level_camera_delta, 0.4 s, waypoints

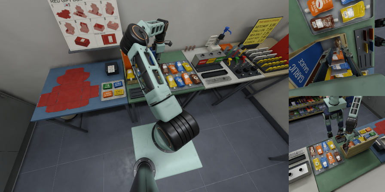R 108 583 682, 0 100 0, 21 0 -98, 34. Base. Camera 758, 0 87 50, 100 0 0

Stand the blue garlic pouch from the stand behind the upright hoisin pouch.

R500447500500500500504
